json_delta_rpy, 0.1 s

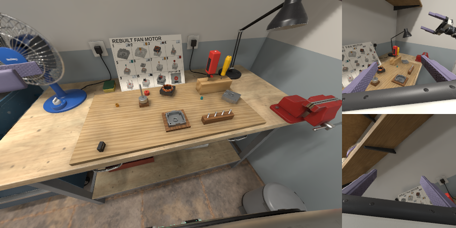R 429 -279 1403, 89 38 25, 44 -62 -65, 128. L 365 217 1238, 51 -86 -7, -83 -52 23, 128. Base. Camera 150 -10 1330, 69 -9 -72, -12 -99 0

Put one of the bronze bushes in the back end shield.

{"right": {"position": {"x": -0.8, "y": 15.1, "z": 1.4}, "rotation": {"roll": 0.1, "pitch": -2.1, "yaw": 3.9}}}
